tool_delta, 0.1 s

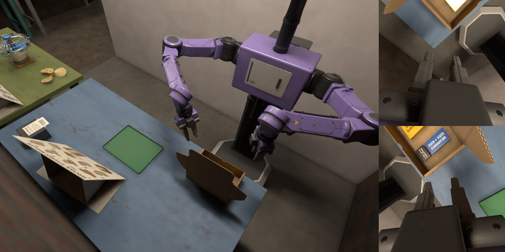R 25 785 598, 22 95 -22, -88 10 -47, 30. L 280 719 461, 1 100 2, 2 -2 100, 30. Base. Camera 1017, 2 77 64, 100 -2 0

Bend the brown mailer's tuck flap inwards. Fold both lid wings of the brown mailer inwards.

R502532491505505480498 L558491481500501521500 B500500500
